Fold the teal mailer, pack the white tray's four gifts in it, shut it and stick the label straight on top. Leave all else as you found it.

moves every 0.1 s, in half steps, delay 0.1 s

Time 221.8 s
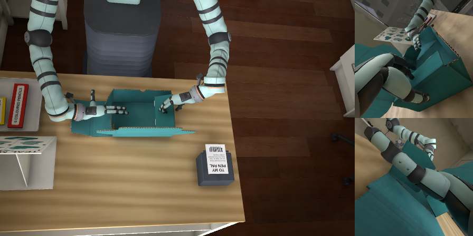C563 R497806388556583504583444505081t603509531i522621581m504629586e427775449 L554787392476596483592528527050t513493605i517421606m503440603e602771471

R488462498 Lt500502500i500505499m500487502
R478466498 Lm500488502
R473474498 Lm500492502
R483484502 L497504500501500493500m500496501
L497506500502500488500
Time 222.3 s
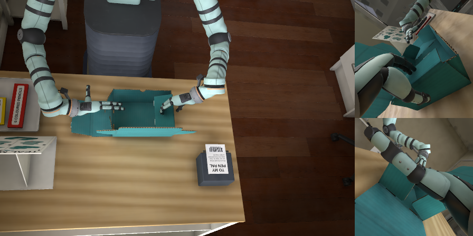C563 R492797388556583504583444505081t603509531i522621581m504629586e420773449 L554789392478596484593525528057t513495605i517426605m503423605e602771471

L499508502500500487500m500500501
L499512502500500487500i500501500m500502500
L499512502502500491500i501502500
Lm500504500
Li501503501m500505501
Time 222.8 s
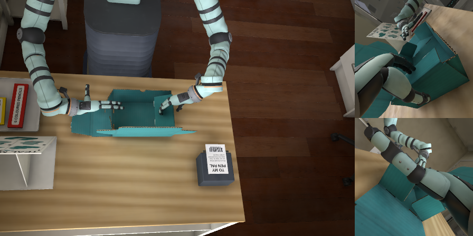C563 R492797388556583504583444505081t603509531i522621581m504629586e420773449 L554789392484597484594520528059t513495605i517425605m503422605e603770470

Li501504501m500505501
Lm500506501
Lm500507501
R498498499 Lm501507500
Li501504500m501508500
hold
L502512501m501508500
Li501504501m500509500
hold
R500476500 Lm500509500
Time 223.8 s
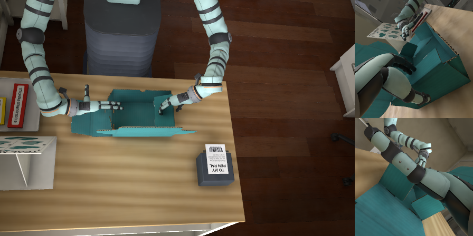C563 R491797388556583504583444505081t603509531i522621581m504629586e420773448 L553789392484597484594520528057t513495605i518426605m504424605e603771470

R500438500 Lm500510500
R505414504499500502500
R514408509499500504500
R530416517497500510500 Lm501510499
R553434530493502518500 Lm501511499
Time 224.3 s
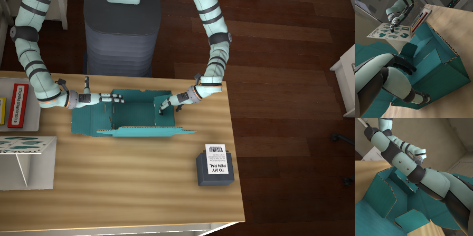C563 R492781389554584504584446505081t603509531i522621581m504629586e416768446 L553789392484597484594520527056t513495605i518427606m503425606e603771470

R569450542491502524500
R578462546488502527500 Li501502500
R560474537491502521500
R527486517495502509500
R506496505499500502500 Lm500512499
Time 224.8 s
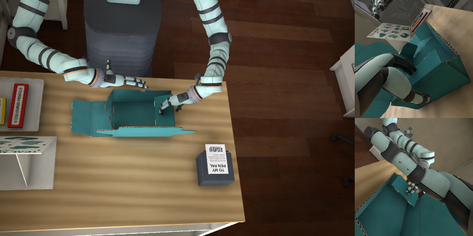C563 R508769398535593495593465507081t603509531i522621581m504629586e417760438 L553789392484597484594520528056t513495605i518427605m503425605e602771470

hold
hold
Rt491489526i497480517m500467518 Li501501500
R503498500t473481548i495471522m500462519
Rt449480558 Lm501512499
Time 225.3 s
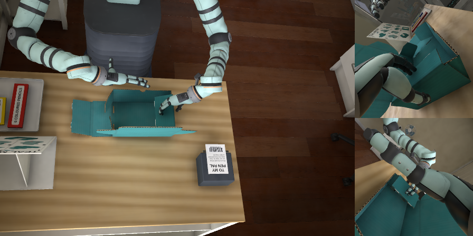C563 R509769399535594494594466507081t602507538i522616586m504621592e418760437 L553789392484597483594520527055t513495605i518427605m503426605e602771470

Rt428489546m500487503
Rt438498525i500493503
Li501500500
Rt485503502
Rt492502501
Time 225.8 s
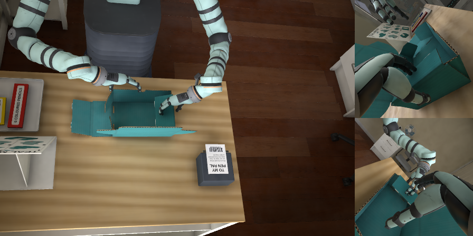C563 R509769399535594494594466507081t521488603i518590604m504590605e418760437 L553789392484597483594520527055t513495605i518427605m503426605e602771470

Li500500501
hold
Rt499500500 Li499500500
R532510505499500504500
R576526511495500509500 Lm501512500
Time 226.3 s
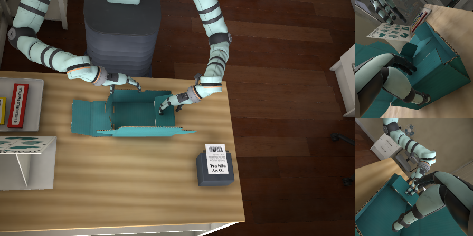C563 R509769399535594494594466507081t513490603i518590604m504590605e418760437 L553789392484597483594520527056t513495605i518427606m503426605e602771470

R599532514494502511500e581510484
R604534515494502513500e588508487
R604534515493502512500e591504490
R601534516494502511500e590500494
R571522512496502507500 Lm502513500
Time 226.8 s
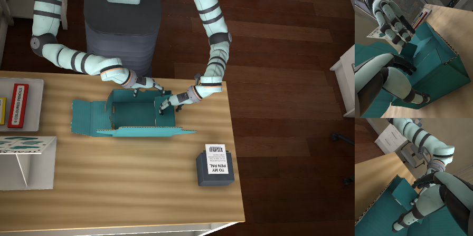C563 R534778402525596490597476508081t513489603i518589604m504590605e439762433 L553789392484597483594520527056t513495605i518426605m503426605e602771470

R529508506
R504500501497500500500
Li499501500
hold
R502506501 L500514503m501513499
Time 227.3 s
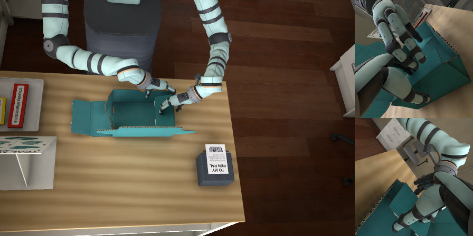C563 R542781403521597488598480508081t513489603i518589604m504590605e447761433 L553789392484597483594520527056t513495605i518426605m504426605e602771470

R501518498 L499514502504500495500
R501522498 L497516503507502495500
R500518500 L496516502
R497514500 L496518502
R497510500 L496518502505500497500i501500500m501511501
